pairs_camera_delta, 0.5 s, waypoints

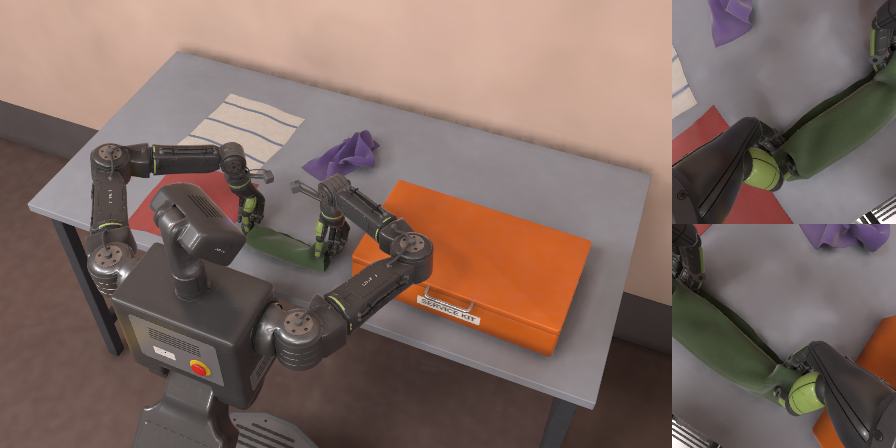R -42 75 2001, -26 93 26, 25 -20 95, 7, tips 16 37 123, 22 59 126, 3 59 125, -14 60 123, -28 81 110. L -233 12 2065, -16 96 23, -45 14 -88, 8, tips 19 -38 122, 20 -63 125, 3 -60 126, -13 -63 123, -29 -64 111. Base. Camera 1562, -2 -67 -74

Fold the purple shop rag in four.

R: position x=+9 y=-41 z=-55 rotation rx=+24.7 ry=+7.5 rz=-7.5 grip=+34 thumb thumb_x=-1 thumb_y=-19 thumb_z=+2 index index_x=-1 index_y=+16 index_z=-1 middle middle_x=+1 middle_y=+16 middle_z=-1 ring ring_x=+1 ring_y=+15 ring_z=-1 little little_x=+0 little_y=-3 little_z=-1 | L: position x=-14 y=-48 z=-48 rotation rx=+24.6 ry=+7.7 rz=-7.7 grip=+32 thumb thumb_x=-4 thumb_y=+19 thumb_z=+2 index index_x=+1 index_y=-11 index_z=+0 middle middle_x=+1 middle_y=-15 middle_z=-1 ring ring_x=+1 ring_y=-12 ring_z=-2 little little_x=+2 little_y=-13 little_z=-2 | base forward=+0 left=+0 turn_left=+0.0
